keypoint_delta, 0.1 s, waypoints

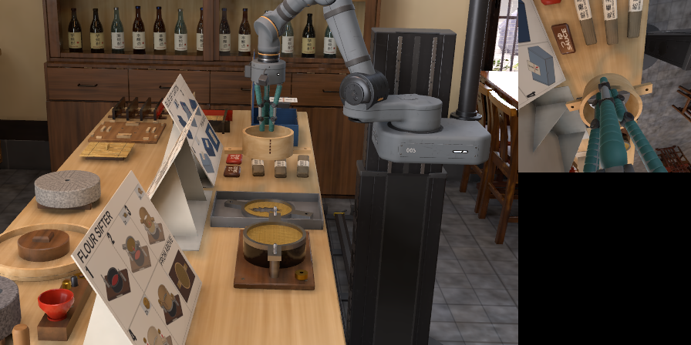R 35 585 2132, -1 100 0, 83 0 55, 16. Base. Camera 772, 1 32 95, 100 -2 0

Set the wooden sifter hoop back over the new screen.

R497496475515501507487501492 B500500500
